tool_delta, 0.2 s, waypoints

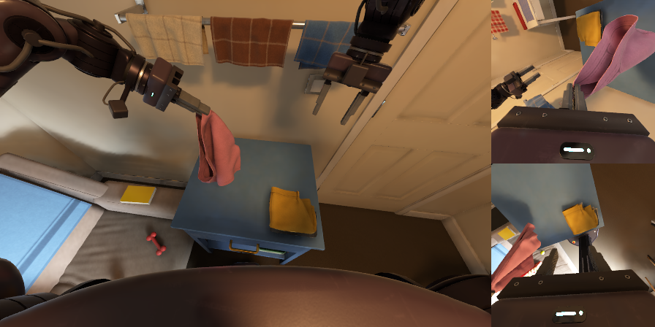R 212 252 343, -17 97 -18, 89 7 -46, 60. L -102 240 342, 77 63 8, -61 70 37, 2. Base. Camera 704, 0 80 60, 100 0 0

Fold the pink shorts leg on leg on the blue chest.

R504512508502498514500 L499504496498502490502 B500500500
